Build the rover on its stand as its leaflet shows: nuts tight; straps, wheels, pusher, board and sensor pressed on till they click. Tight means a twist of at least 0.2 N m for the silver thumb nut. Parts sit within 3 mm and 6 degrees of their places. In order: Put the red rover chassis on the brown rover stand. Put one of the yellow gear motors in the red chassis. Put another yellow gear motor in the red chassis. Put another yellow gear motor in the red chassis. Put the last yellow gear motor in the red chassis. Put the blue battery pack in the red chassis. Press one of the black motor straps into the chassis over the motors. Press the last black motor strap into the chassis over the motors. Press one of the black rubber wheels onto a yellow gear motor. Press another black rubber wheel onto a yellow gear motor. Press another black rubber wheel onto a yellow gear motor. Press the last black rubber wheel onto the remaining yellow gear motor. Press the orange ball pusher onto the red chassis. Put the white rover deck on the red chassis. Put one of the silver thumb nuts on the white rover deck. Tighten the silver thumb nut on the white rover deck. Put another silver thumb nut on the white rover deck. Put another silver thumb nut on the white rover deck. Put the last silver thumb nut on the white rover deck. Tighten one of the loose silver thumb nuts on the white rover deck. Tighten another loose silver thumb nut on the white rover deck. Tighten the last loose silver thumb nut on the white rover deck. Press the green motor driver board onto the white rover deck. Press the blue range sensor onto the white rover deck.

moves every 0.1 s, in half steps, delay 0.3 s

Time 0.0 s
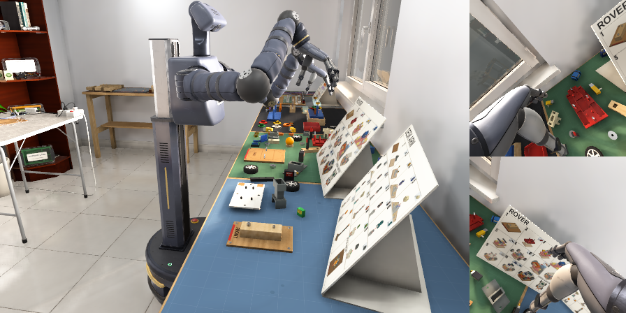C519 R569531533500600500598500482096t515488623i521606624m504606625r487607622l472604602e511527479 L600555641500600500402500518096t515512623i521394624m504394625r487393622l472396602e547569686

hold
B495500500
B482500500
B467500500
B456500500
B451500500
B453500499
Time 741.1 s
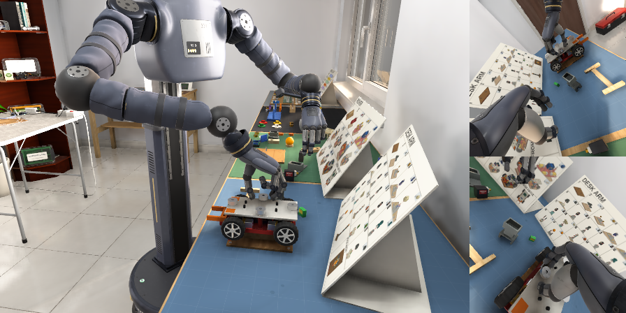C519 R516590436500600499597501522037t514521624i523573625m506573625r490540566l479539559e417519423 L556580498500600500507500600037t514480625i523427625m507427625r490460566l479461559e556540601

R503498499501408498500
R503500499500400500500
R502500501500396500500
R502498501500394500500
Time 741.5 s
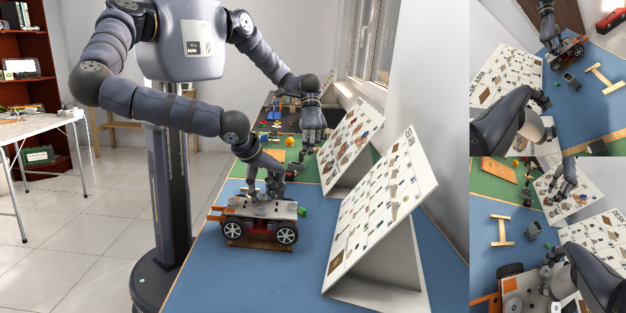C519 R516590435499600500575501566037t514521624i523573625m506573625r490540566l479539559e425520424 L556580498500600500507500600037t514480625i523427625m507427625r490460566l479461559e556540601

R502500501499394502500e613480534
R503500499499396502500
R503500499497396501500e598472543
R500500500496396502500
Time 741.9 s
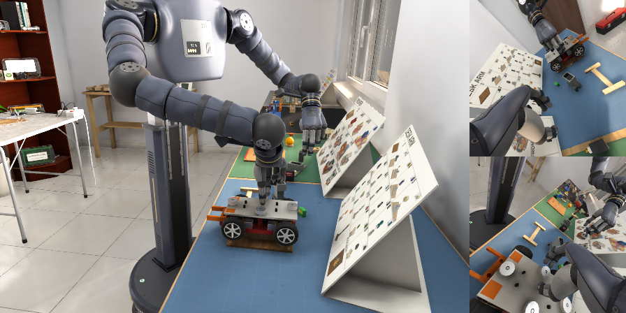C519 R516590435501600500508500600037t514521624i523573625m506573625r490540566l479539559e445520428 L556580498500600500507500600037t514480625i523427625m507427625r490460566l479461559e556540601

R500498500496398502500
R500502500499422502500
R499504497497454501500
R499504497497480501500
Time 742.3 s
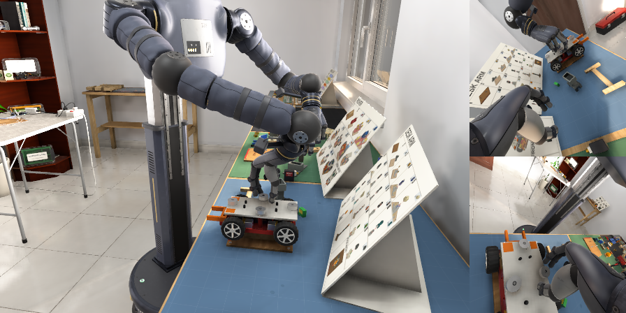C519 R517590436501600501428500570037t514521624i523573625m506573625r490540566l479539559e468514439 L556580498500600500507500600037t514480625i523427625m507427625r490460566l479461559e556539601

hold
hold
hold
hold
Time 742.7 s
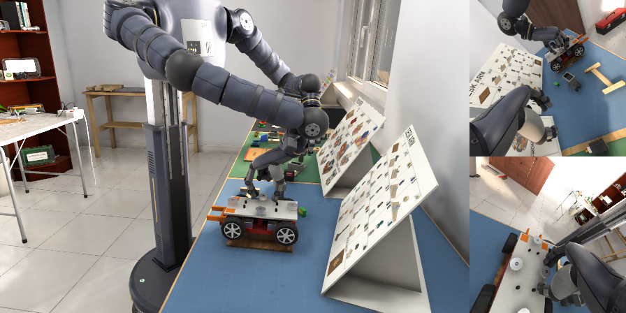C519 R517590435501600501411500545037t514521624i523573625m506573625r490540566l479539559e470514440 L556580498500600500507500600037t514480625i523427625m507427625r490460566l479461559e556539601

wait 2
Rt501508500i500492500m500492500
R497500501t501511500i500488500m500488500
Rt500502500i500497500m500498500
R500500500499502502500t500508498i500496499m500496498r500500499l500500499
R501500498500508500500t501517494i499493497m500492496r500500497l500500498
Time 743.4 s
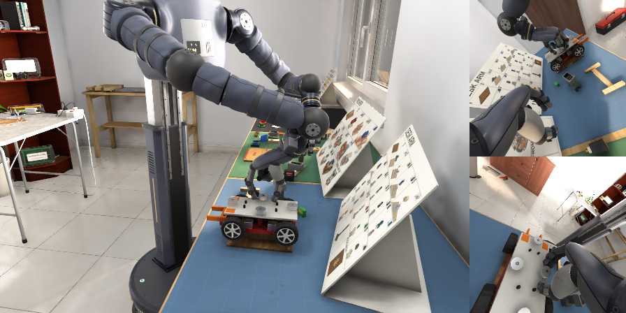C519 R517590435500600500411500545030t515524624i523569626m506569626r490540566l479539559e471514440 L556580498500600500507500600037t514480625i523427625m507427625r490460566l479461559e556539601

R500500500500514500500t503530489i498485495m500484494l501500497
R500500500500530500500t504528489i498485495m499484494r500500497l501501497
R498500499500550500500r500500497
R498500499500574500500r500500497l501501498e465504474
